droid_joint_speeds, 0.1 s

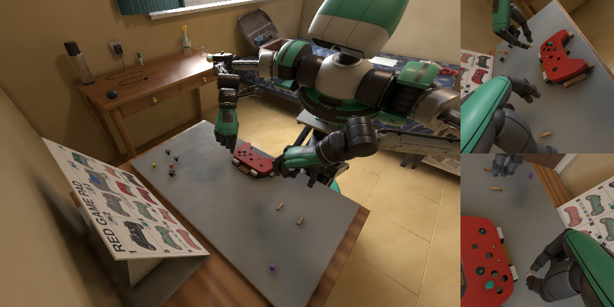R joints 93 69 -70 122 82 -63 14, 511 -164 95, 0 0 -100, 76 65 0, 1, tips 15 35 124, 16 57 126, 7 45 63, -10 42 56, -22 42 51. L joints 113 52 -89 107 112 -62 -28, 503 73 117, 0 0 -100, -16 99 0, 78, tips 15 0 124, 24 -93 125, 6 -94 125, -10 -40 66, -21 -39 60. Torso joints 133. Base. Camera 913 213 564, -54 -52 -67, -68 73 -2

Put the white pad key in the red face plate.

[0.00, -0.21, -0.08, 0.36, -0.33, -0.06, 0.43, 1.00, 0.000, 0.000, 0.000, 0.000, 0.000, 0.000, 0.000, 0.000, 0.000, 0.000, 0.000, 0.000, 0.000, 0.000, 0.000, 0.00, 0.00, 0.00, 0.00, 0.00, 0.00, 0.00, 0.18, 0.000, 0.000, 0.000, 0.000, 0.000, 0.000, 0.000, 0.000, 0.000, 0.000, 0.000, 0.000, 0.000, 0.000, 0.000, 0.000, 0.000, 0.000, 0.00]
